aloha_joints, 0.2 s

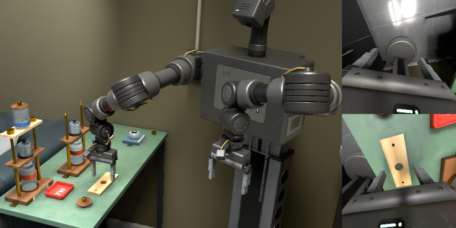R joints 89 -9 123 108 58 -10 -29, 422 -422 43, 0 0 -100, 39 -92 0, 76. L joints 109 18 -104 136 -71 7 -153, 364 130 234, 0 0 -100, 0 -100 0, 110. Torso joints 750. Base. Camera 1233 664 853, -69 -62 -37, -68 73 3
[1.910, 0.311, -1.823, 2.378, -1.238, 0.120, -2.665, 1.00, 1.561, -0.156, 2.152, 1.882, 1.013, -0.182, -0.512, 0.69, 0.750, 0.000, 0.000, 0.000]

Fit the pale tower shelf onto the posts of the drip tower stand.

[1.910, 0.311, -1.823, 2.377, -1.239, 0.121, -2.666, 1.00, 1.526, -0.151, 2.166, 1.850, 0.998, -0.203, -0.487, 0.69, 0.750, 0.000, 0.000, 0.000]
